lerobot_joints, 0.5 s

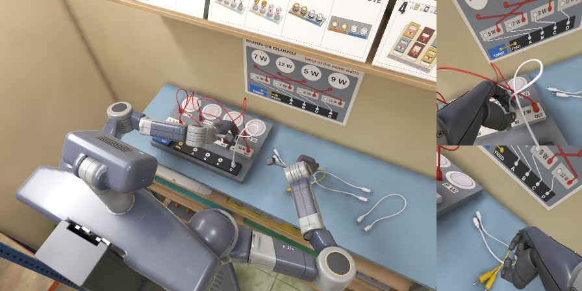R joints 72 83 -101 103 56 -51 43, 508 -309 61, 0 1 -100, 100 0 0, 8, tips 17 30 106, 18 63 108, 6 43 74, -10 40 66, -22 39 60. L joints 20 74 -91 100 31 -75 97, 522 -31 98, 13 -29 -95, -99 -13 -9, 5, tips 15 -36 124, 24 -56 126, 6 -55 126, -10 -42 56, -22 -42 51. Torso joints 526. Base. Camera -112 -419 1202, 44 33 -83, 47 -88 -9
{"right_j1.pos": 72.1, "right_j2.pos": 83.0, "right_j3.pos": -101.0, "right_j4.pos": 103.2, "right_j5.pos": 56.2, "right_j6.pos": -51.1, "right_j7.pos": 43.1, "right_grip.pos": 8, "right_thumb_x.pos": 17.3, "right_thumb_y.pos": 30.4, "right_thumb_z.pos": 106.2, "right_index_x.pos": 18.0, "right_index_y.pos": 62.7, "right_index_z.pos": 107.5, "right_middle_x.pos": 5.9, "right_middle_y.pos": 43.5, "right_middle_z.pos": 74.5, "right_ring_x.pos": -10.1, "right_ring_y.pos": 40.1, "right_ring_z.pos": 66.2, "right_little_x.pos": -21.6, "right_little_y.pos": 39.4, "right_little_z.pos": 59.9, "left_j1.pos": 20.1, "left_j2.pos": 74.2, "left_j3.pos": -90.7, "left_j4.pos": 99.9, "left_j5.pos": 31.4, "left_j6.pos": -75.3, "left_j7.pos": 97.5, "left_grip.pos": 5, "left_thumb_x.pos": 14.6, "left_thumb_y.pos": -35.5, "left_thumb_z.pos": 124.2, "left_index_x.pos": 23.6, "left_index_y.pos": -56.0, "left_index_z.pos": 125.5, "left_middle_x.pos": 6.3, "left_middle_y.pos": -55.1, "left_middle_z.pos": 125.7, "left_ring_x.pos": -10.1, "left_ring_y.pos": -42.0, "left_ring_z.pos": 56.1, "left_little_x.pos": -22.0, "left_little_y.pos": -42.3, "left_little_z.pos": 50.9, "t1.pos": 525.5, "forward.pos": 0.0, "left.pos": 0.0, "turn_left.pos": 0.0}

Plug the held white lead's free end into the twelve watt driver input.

{"right_j1.pos": 72.1, "right_j2.pos": 83.0, "right_j3.pos": -101.1, "right_j4.pos": 103.1, "right_j5.pos": 56.1, "right_j6.pos": -51.1, "right_j7.pos": 43.1, "right_grip.pos": 8, "right_thumb_x.pos": 17.2, "right_thumb_y.pos": 30.2, "right_thumb_z.pos": 105.8, "right_index_x.pos": 17.9, "right_index_y.pos": 62.6, "right_index_z.pos": 107.2, "right_middle_x.pos": 6.3, "right_middle_y.pos": 43.6, "right_middle_z.pos": 74.4, "right_ring_x.pos": -9.9, "right_ring_y.pos": 40.2, "right_ring_z.pos": 65.8, "right_little_x.pos": -21.4, "right_little_y.pos": 39.4, "right_little_z.pos": 60.1, "left_j1.pos": 24.1, "left_j2.pos": 70.5, "left_j3.pos": -93.7, "left_j4.pos": 101.9, "left_j5.pos": 24.3, "left_j6.pos": -69.4, "left_j7.pos": 101.6, "left_grip.pos": 0, "left_thumb_x.pos": 16.0, "left_thumb_y.pos": -48.2, "left_thumb_z.pos": 120.2, "left_index_x.pos": 21.8, "left_index_y.pos": -48.5, "left_index_z.pos": 123.6, "left_middle_x.pos": 5.8, "left_middle_y.pos": -48.4, "left_middle_z.pos": 122.5, "left_ring_x.pos": -10.2, "left_ring_y.pos": -42.2, "left_ring_z.pos": 56.0, "left_little_x.pos": -21.6, "left_little_y.pos": -42.3, "left_little_z.pos": 50.8, "t1.pos": 525.9, "forward.pos": 0.0, "left.pos": 0.0, "turn_left.pos": 0.0}
